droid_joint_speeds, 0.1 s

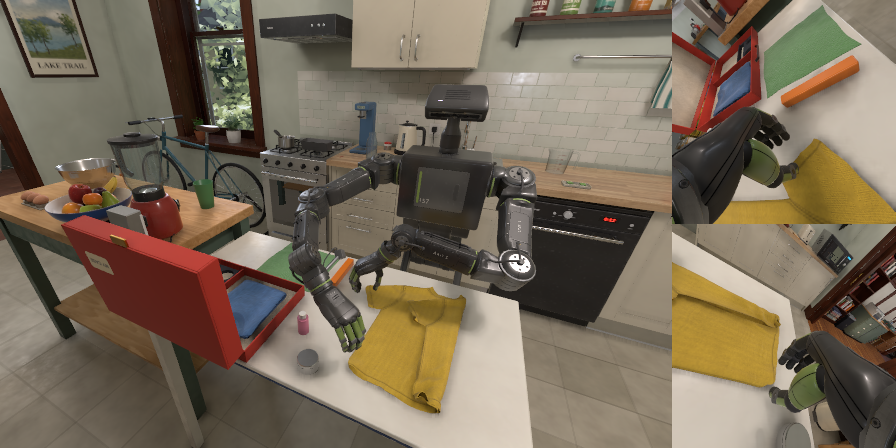R joints 75 32 -79 59 114 -56 -54, 611 -122 882, 2 15 -99, 36 92 15, 36, tips 15 21 124, 21 72 125, 4 73 125, -12 73 122, -27 75 110. L joints 61 5 -78 98 56 -67 8, 361 -157 849, 1 4 -100, -19 98 4, 36, tips 15 -21 124, 21 -73 125, 4 -72 125, -13 -73 122, -28 -75 109. Torso joints 392. Base. Camera 1120 65 1469, -82 -36 -45, -41 91 1

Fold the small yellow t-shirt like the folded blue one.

[-0.01, 0.00, 0.00, 0.00, -0.01, 0.01, 0.00, 0.61, 0.000, 0.000, 0.000, 0.000, 0.011, 0.000, 0.000, 0.000, 0.000, 0.005, 0.017, -0.001, 0.000, 0.009, 0.000, 0.00, 0.00, 0.00, 0.00, 0.00, 0.00, 0.00, 0.62, 0.000, 0.011, 0.000, 0.000, -0.010, 0.000, 0.000, -0.015, 0.000, 0.000, 0.000, 0.000, -0.003, -0.010, -0.002, 0.000, 0.000, 0.000, 0.00]
